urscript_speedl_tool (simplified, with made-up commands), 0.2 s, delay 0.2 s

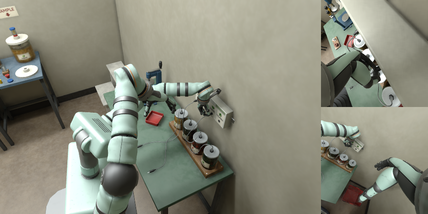R -18 587 602, 0 100 0, 97 0 24, 81, tips 13 -10 103, 18 89 104, 3 90 105. L 239 919 901, 40 82 -40, 46 -56 -69, 0, tips 13 -31 90, 16 -43 92, 6 -37 53. Base. Camera 1981, -1 68 73, 100 2 0

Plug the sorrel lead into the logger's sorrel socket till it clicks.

right: speedl(in_tool([0.000, -0.002, -0.001, 0.00, 0.00, 0.00]), a=5)
right: rq_move(0)
right: set_thumb([0.000, 0.000, 0.000])
right: set_index([0.000, 0.000, 0.000])
right: set_middle([0.000, 0.000, 0.000])
left: speedl(in_tool([-0.002, 0.000, -0.002, 0.00, 0.00, 0.00]), a=5)
left: rq_move(206)
left: set_thumb([-0.007, 0.078, 0.013])
left: set_index([-0.015, -0.090, 0.017])
left: set_middle([-0.003, 0.005, 0.027])
set_base([0.000, 0.000, 0.00])
